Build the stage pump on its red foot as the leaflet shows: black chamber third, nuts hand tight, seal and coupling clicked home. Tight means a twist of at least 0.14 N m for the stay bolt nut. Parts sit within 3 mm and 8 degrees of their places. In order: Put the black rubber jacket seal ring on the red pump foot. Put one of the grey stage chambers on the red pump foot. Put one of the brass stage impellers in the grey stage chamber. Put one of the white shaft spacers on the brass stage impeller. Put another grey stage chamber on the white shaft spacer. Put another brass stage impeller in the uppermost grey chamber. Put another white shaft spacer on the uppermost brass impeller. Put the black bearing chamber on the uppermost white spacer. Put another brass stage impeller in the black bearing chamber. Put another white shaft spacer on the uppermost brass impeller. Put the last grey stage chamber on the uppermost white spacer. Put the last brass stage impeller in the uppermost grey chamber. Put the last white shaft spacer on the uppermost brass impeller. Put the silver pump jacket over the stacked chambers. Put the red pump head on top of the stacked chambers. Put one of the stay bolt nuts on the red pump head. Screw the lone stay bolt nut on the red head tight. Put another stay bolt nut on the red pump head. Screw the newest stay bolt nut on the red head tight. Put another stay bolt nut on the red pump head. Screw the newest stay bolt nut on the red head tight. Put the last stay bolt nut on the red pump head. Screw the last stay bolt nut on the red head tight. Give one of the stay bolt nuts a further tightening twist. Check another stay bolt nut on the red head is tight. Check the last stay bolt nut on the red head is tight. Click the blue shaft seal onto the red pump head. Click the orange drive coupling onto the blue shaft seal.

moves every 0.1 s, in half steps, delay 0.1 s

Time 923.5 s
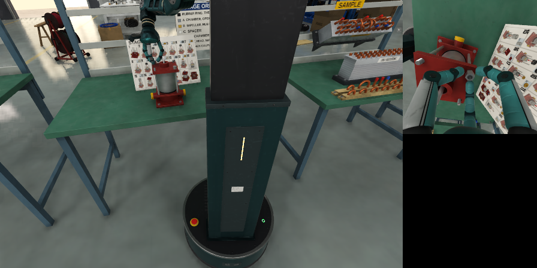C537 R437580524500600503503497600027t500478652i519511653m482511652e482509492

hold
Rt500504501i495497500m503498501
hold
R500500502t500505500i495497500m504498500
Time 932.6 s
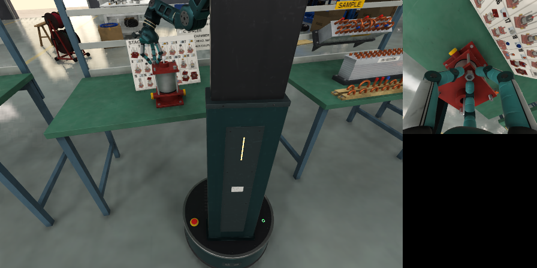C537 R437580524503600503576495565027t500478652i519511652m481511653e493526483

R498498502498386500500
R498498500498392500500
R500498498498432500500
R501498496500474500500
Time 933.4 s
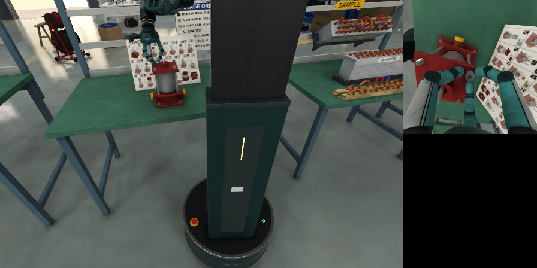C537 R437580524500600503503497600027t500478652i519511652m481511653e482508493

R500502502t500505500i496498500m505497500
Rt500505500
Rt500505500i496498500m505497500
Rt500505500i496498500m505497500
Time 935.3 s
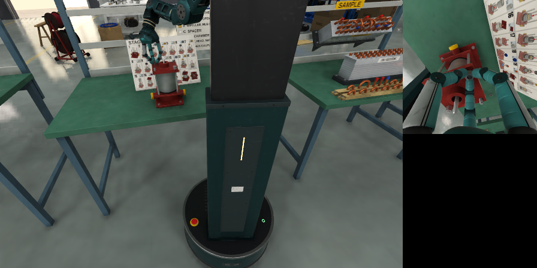C537 R437580524503600503570496571012t500485653i512507652m487507653e491523486

R500500500500614500500m515490491
R500500500502614500500m515490491
R500500500502610500500m515490491
R500500500502592502500m515490491
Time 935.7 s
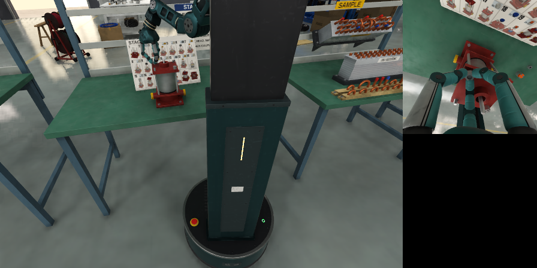C537 R437580524504600499600496496012t500486653i512507652m488507653e497532476

R500500500502566502500
R500500500500536500500
Rt500510495i490494494m512492493
Rt500508496i492495495m510493494
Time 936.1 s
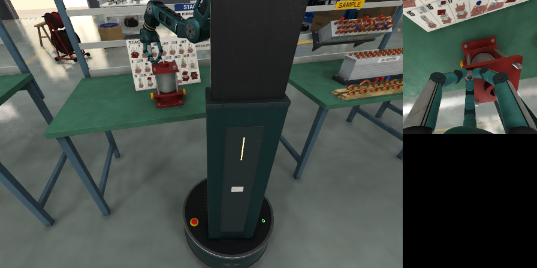C537 R437580524503600498585497448012t500486653i512507652m488507653e498535472

Ri492495495m510493494
Rt500506497i494496497m508494496
R500498500500498500500t500502499i498499499m503498499
R500498500500494500500t500499500i501500500m499500500
R500500500500492500500t500499500
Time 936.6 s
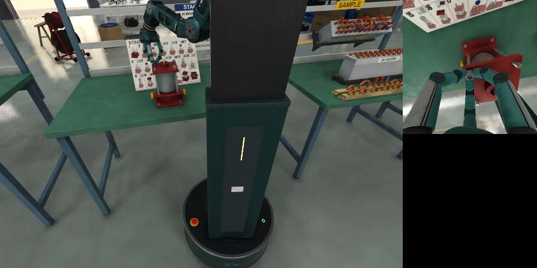C537 R437580524503600498585496448014t500485653i513507652m487508653e497535472

R500500500500486500500t500499500i501501500m499501500
R500500500500456500500t500498500i502501500m498501500
R500500500500422498500t500495500i505503500m494503500
R500500500500398500500t500495500i505503500m495503499
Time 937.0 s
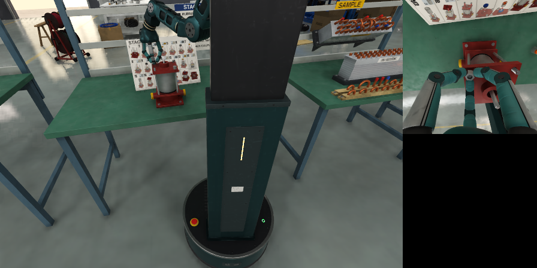C537 R437580524504600499595496469018t500482653i515509652m485509653e498535473

R500500500500388500500i503502500
R500500502500386500500
R500500502498384500500
R500498502498384500500
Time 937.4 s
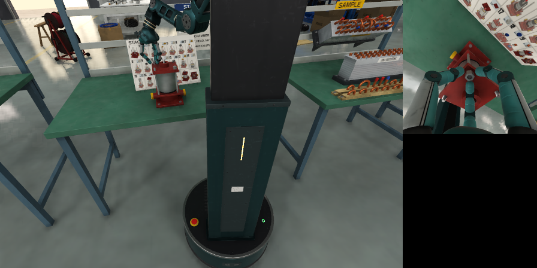C537 R437580524504600503588495547028t500478653i519511652m480511653e495529481

R500498500498386500500
R500500500498386500500m501500500
R500500500498394500500
R498498498498432500500
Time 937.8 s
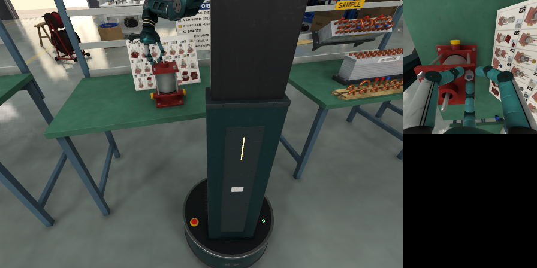C537 R437580525501600504524496597027t500478653i519511652m481511653e486515490

R499498496500474500500
hold
R502498500500500500500
hold
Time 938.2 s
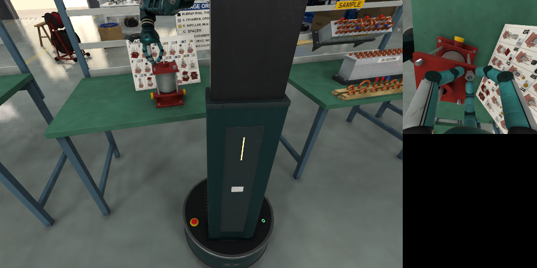C537 R437580524500600504503496600027t500478653i519511652m481511652e482509492

hold
hold
hold
R500500502
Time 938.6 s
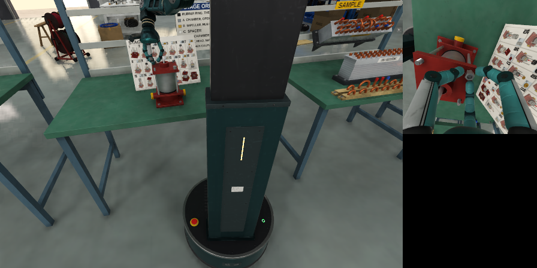C537 R437580524500600503503497600027t500478653i519511652m481511652e482508493

hold
R500500502
hold
hold
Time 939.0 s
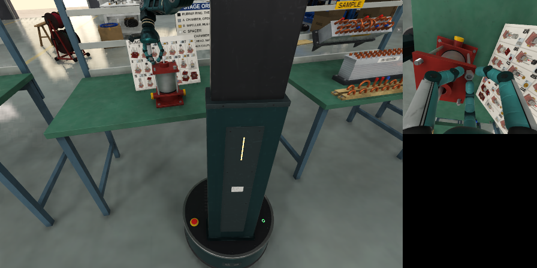C537 R437580525500600503503497600027t500478653i519511652m481511652e481507493

hold
R500500498t500506500i496498500m504497500
hold
R500502498500502500500t500506500i496498500m505497500
R500500500500508500500t500506500i496497500m505497500
R500500500500524500500t500501499i496497500m505497500
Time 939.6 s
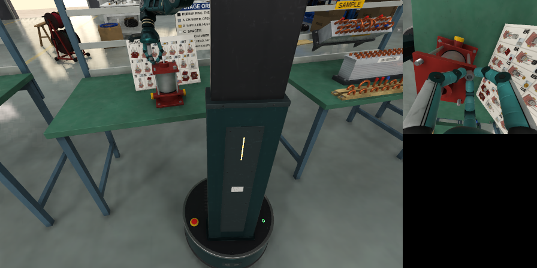C537 R437580524500600503504497600018t500484653i515509652m485509653e481508493

R500500502500546500500i495497500m500500499
R500502502502576500500t500504498i498499499m503498498
R500502500502600500500t500509497i494497496m508495496
R502500500500612502500t500513496i491495494m513492494
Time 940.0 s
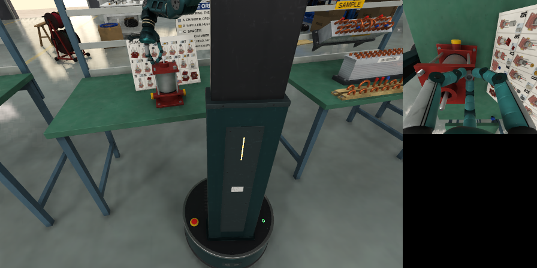C537 R437580525502600504536496593015t500484653i512507653m486508653e486515490

R502500500500614502500t500514494i487492492m516490491
R502500500500614500500
R500500500500616500500m515491491
R500500500502616500500
